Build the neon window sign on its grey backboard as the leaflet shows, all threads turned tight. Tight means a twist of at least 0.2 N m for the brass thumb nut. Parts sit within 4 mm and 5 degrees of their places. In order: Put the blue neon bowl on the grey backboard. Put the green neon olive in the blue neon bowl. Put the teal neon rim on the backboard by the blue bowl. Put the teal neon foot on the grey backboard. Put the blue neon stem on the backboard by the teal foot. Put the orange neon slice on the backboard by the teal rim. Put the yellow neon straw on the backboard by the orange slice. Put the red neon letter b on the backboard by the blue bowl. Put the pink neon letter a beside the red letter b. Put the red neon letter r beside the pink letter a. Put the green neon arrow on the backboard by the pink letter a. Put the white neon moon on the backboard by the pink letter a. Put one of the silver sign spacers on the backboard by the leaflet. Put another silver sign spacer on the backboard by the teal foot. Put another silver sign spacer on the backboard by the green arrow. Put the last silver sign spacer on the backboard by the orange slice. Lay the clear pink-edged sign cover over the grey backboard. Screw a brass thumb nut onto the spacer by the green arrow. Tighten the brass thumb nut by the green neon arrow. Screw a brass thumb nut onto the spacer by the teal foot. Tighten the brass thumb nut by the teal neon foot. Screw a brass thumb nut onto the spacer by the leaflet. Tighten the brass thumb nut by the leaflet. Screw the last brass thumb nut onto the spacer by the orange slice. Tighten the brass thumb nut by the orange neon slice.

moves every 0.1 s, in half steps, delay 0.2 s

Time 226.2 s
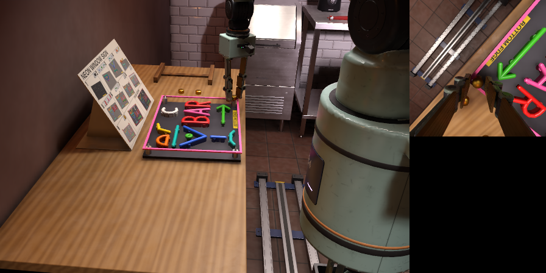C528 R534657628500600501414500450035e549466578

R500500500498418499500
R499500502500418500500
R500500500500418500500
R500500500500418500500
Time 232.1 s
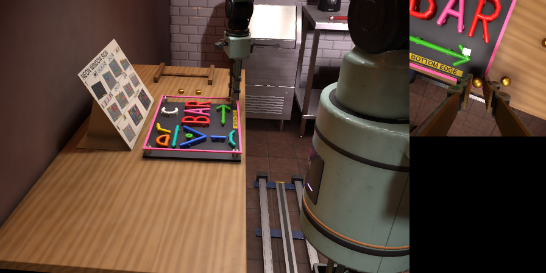C528 R534657629500600500492500600026e548466578

R501500498500582500500
R501500498500582500500
R501500498500580500500
R501500498500580500500
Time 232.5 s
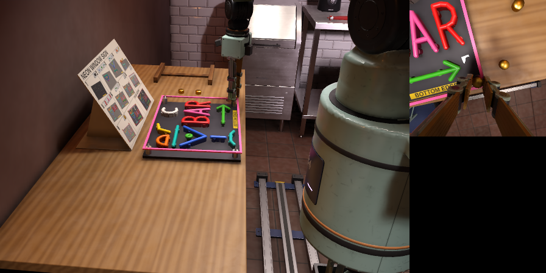C528 R534657629500600500551500586026e548466578

R501500498500582500500
R501500498500582500500
R500500497500582500500
R500500497500582500500
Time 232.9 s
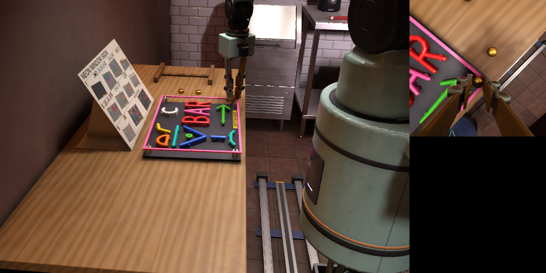C528 R534657629500600500591500542026e548467578

R500500497500580500500
R500500497499580502500
R500500497499582502500
R500500497500582500500
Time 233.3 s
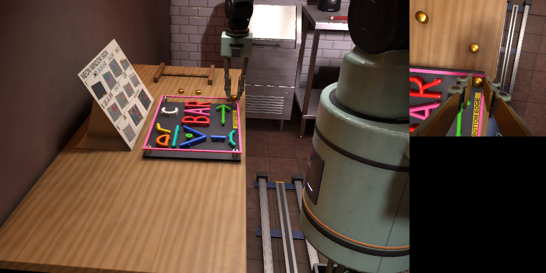C528 R534657629501600500598500482026e548466578

R500500497500582500500
R500500497499582502500
R500500497499582504500
R500500497502580501500
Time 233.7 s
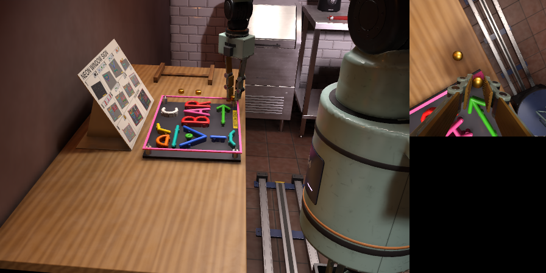C528 R534657629501600501564500424026e548467578

R500498497500582497500
R498498499498582499500
R498498499499582504500
R498498499500582503500
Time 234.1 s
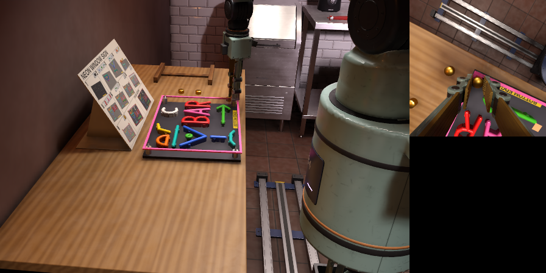C528 R534657629502600501517501401026e548466578

R500498500501580498500
R498498499500580497500
R498498499500582503500
R498498499500582503500
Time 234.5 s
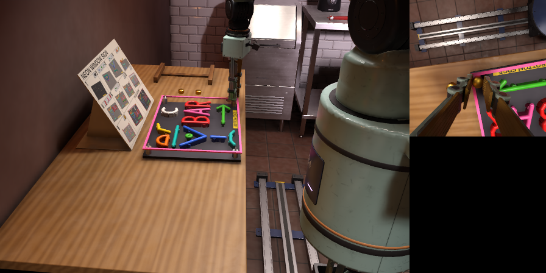C528 R534657629501600500457501410026e548466578

R500500500500570500510
R500498500498540499509
hold
R500500500
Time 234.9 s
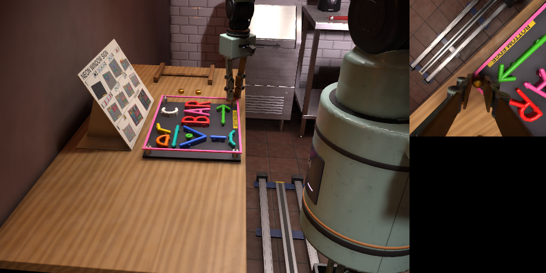C528 R534657629500600501414500449026e549466578

hold
hold
hold
R500500500500466500500
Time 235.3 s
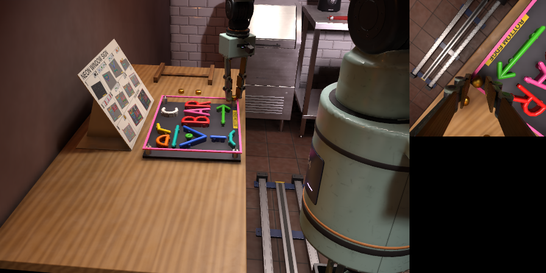C528 R534657629500600500412500453035e549466578

R500500500500432500500
R500500500500418500500
R500500500500418500500
R500500500500420500500
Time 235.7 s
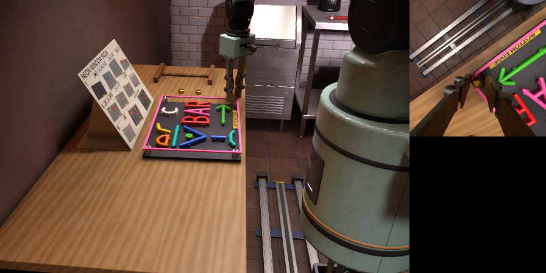C528 R534657629500600500437500423035e549466578

R500500500500420500500
R500500500501418498500
R500500500501418498500
R500500500500418500500
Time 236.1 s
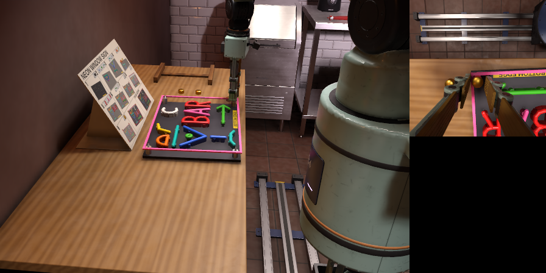C528 R534657629500600500492500400035e549466578

R500500500498418499500
R500500500498420499500
R498500499500420500500
R501500498500420500500
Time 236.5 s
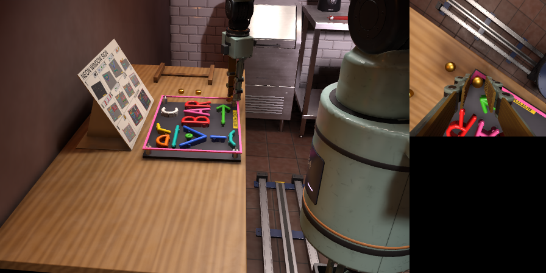C528 R534657629500600500551500414035e548466578

R500500500500418500500
R500500500500418500500
R500500500500420500500
R500500500500420500500
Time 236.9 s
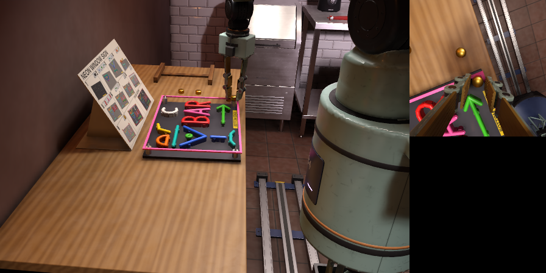C528 R534657628500600500591500459035e548466578

R500500500500418500500
R500500500500420500500
R500500500500420500500
R500500500500420500500
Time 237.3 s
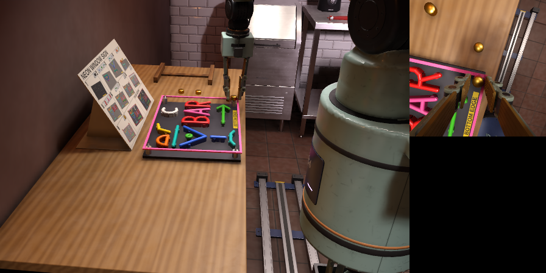C528 R534657628500600500598500518035e549466578

R500500500500418500500
R500500500500418500500
R500500500500418500500
R500500500500420500500
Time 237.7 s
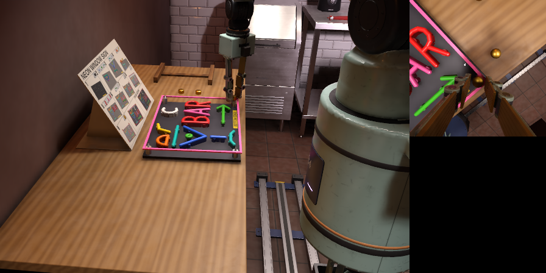C528 R534657628500600500576500565035e549466578

R500500500501420498500
R500500500501420498500
R500500500500418500500
R502500501500418500500
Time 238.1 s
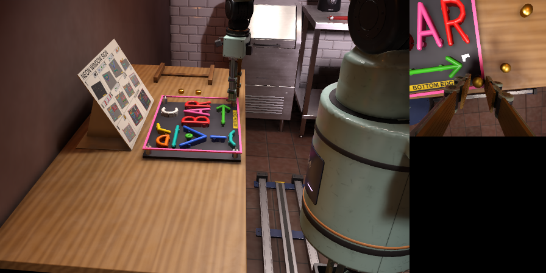C528 R534657628500600500525500597035e549466578

R500500500500418500500
R500500500500420500500
R500500500500420500500
R500500500500418500500
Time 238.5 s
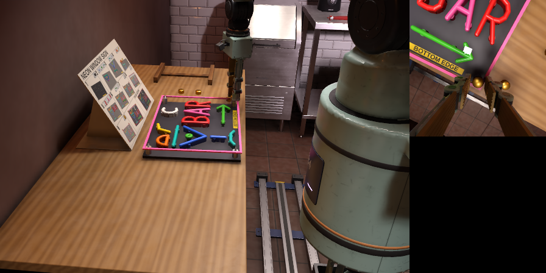C528 R534657628500600500458500591035e549466578

R500500500500418500500
R500500500500420500500
R500500500500420500500
R500500500500420500500
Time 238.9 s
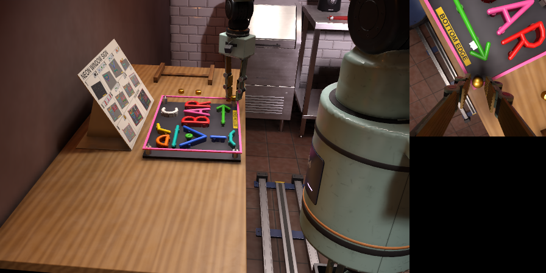C528 R534657629500600500417500556035e549466578

R500500500500428500500
R500500500500458500500
hold
hold
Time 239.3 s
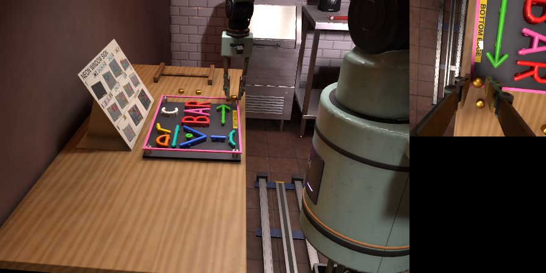C528 R534657629500600500400500505035e549466578

R500500500500502500478
hold
hold
hold
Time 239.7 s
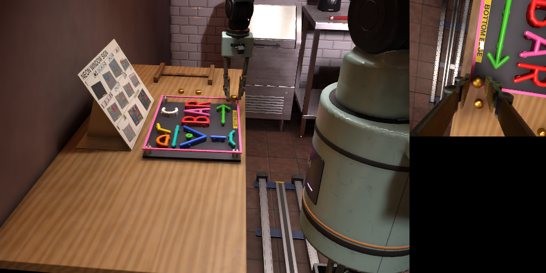C528 R534657629500600500400500504033e549466578

hold
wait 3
R500500500500534500500
R500500500500568500500
R500500500500582500500
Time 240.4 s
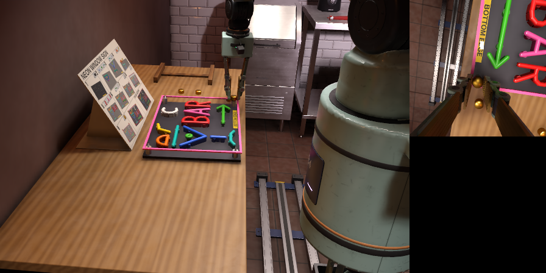C528 R534657629500600500400500504025e549466578

R500500500500580500500
R500500500500580500500
R500500500500580500500
R500500500500582500500
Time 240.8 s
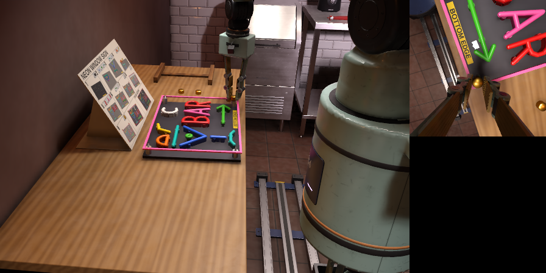C528 R534657629500600500421500561025e549466578

R501500498500582500500
R501500498500582500500
R501500498500580500500
R501500498500580500500
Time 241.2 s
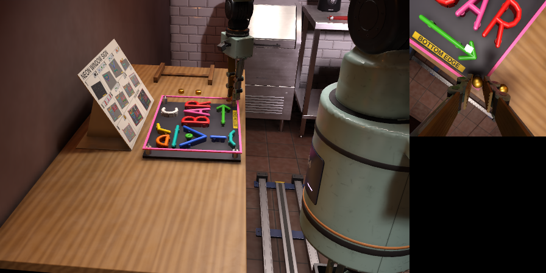C528 R534657629500600500463500593025e548466578

R501500498500582500500
R501500498500582500500
R501500498500582500500
R501500498500580500500
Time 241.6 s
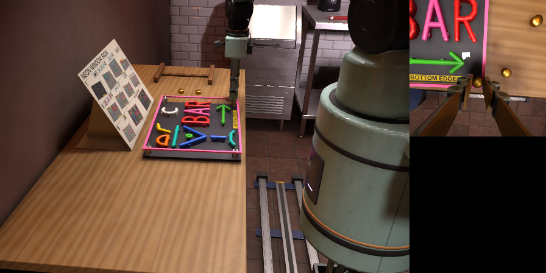C528 R534657629500600500523500597025e548466578

R501500498500580500500
R501500498500580500500
R501500498500582500500
R500500497500582500500
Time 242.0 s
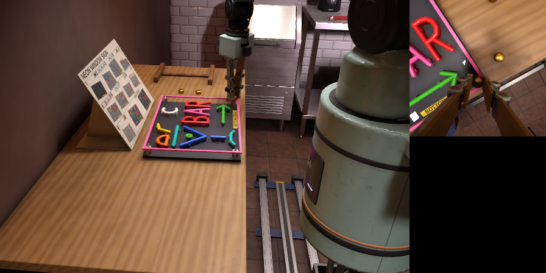C528 R534657629500600500574500567025e548466578

R500500497500580500500
R500500497500580500500
R500500497499582502500
R500500497499582502500
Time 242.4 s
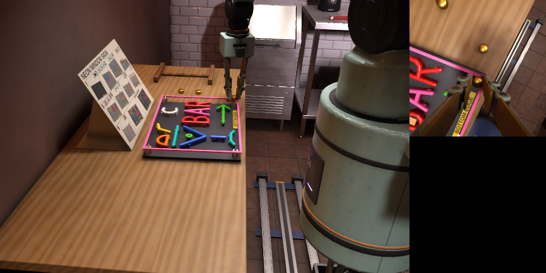C528 R534657629500600501599500512025e548466578

R500500497499580502500
R500500497500580500500
R500500497500582500500
R500500497500582500500
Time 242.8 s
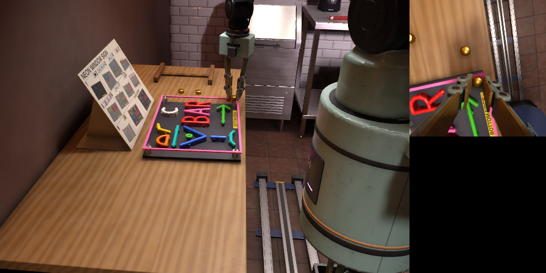C528 R534657629500600500585500447025e548467578

R500500497500582503500
R500500497500580503500
R498500499499580502500
R498500499498580499500
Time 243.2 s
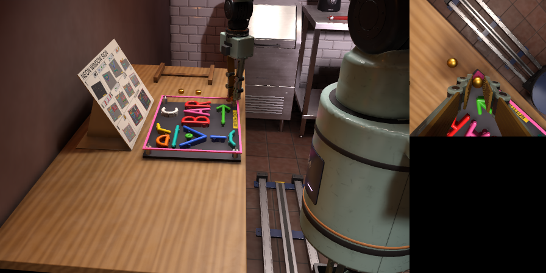C528 R534657629500600500539500408025e549466578

R498500499500582500500
R498500499500582503500
R498498499500582503500
R498498499498580499500
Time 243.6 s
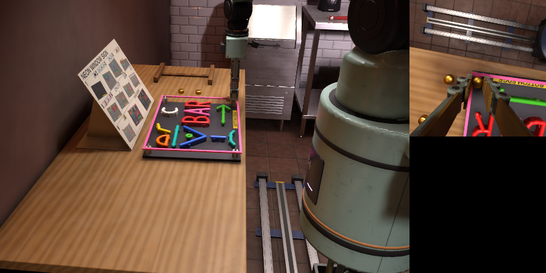C528 R534657629501600500487500401025e548467578

R498498499498580499500
R498498499502580501500
R498498499503572503510
R500498500498542499509
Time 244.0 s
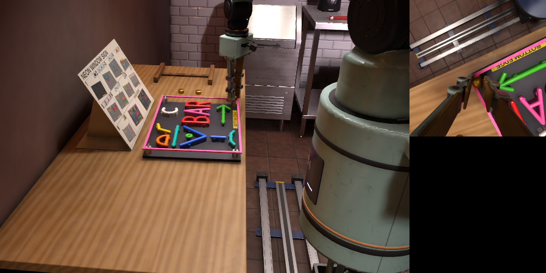C528 R534657629501600500433500426025e548467578

hold
hold
hold
hold
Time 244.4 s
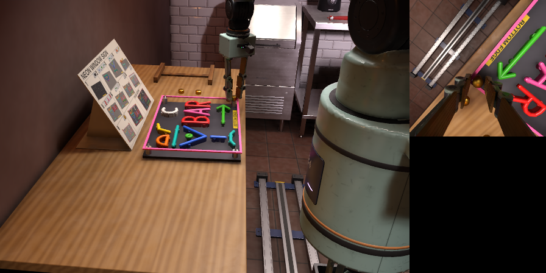C528 R534657629500600501412500453035e549466578

hold
R500500500500466500500
R500500500500432500500
R500500500500418500500
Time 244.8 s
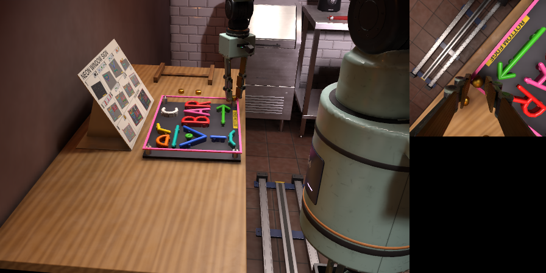C528 R534657629500600500413500450035e549466578

R500500500500418500500
R500500500500418500500
R500500500500420500500
R500500500500420500500
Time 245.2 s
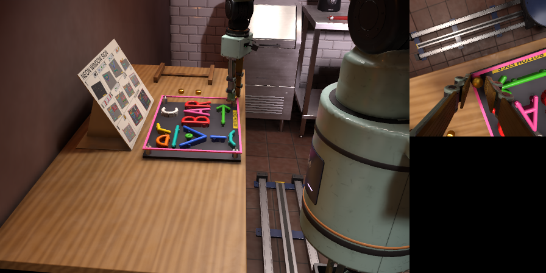C528 R534657629500600500457500410035e549466578

R500500500500418500500
R500500500500418500500
R500500500500420500500
R500500500500420500500
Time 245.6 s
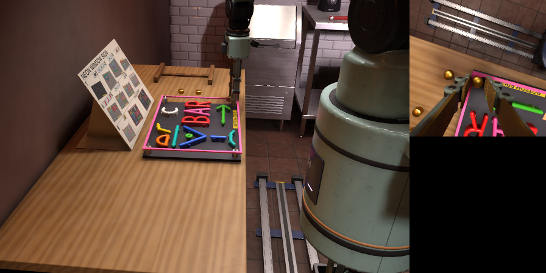C528 R534657629500600500524500403035e549466578

R500500500500418500500
R500500500500418500500
R500500500500418500500
R500500500500420500500
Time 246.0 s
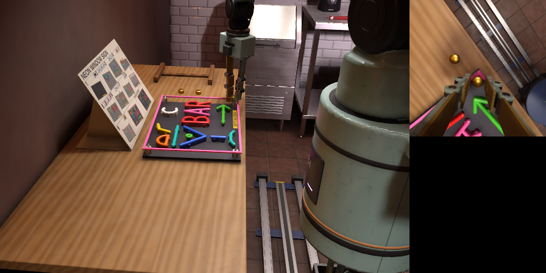C528 R534657629500600500575500434035e549466578

R500500500501420498500
R500500500501418498500
R500500500500418500500
R500500500498420499500
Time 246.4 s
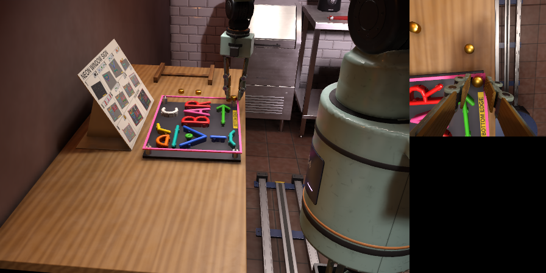C528 R534657629500600501599500489035e549466578

R500502500500420500500
R498500499500418500500
R501500498500420500500
R500500500500420500500
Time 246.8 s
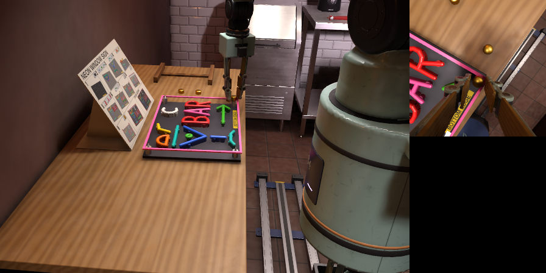C528 R534657628500600500588500548035e549466578

R500500500500418500500
R500500500500418500500
R500500500500420500500
R500500500500420500500
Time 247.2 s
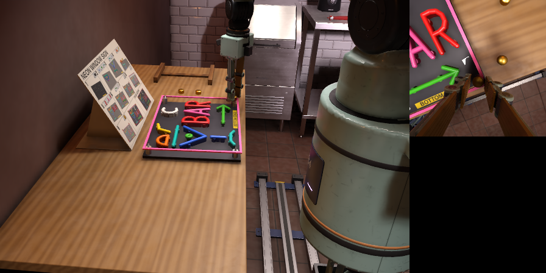C528 R534657628500600500545500589035e549466578

R500500500500438500500
R500500500500470500500
R500500500500492500500
hold
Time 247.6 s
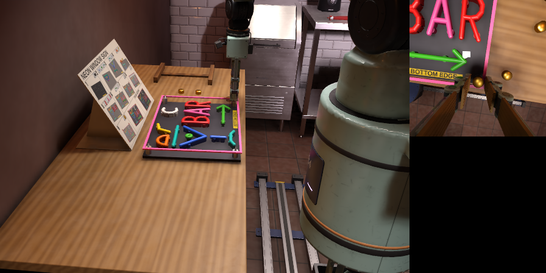C528 R534657628500600500503500600035e549466578

R500500500500502500478
hold
hold
hold
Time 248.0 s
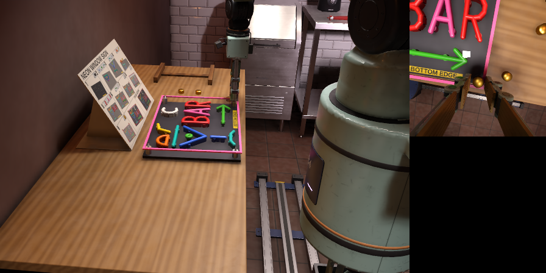C528 R534657628500600500503500600035e549466578

hold
hold
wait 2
R501500498500532500500
R501500498500566500500
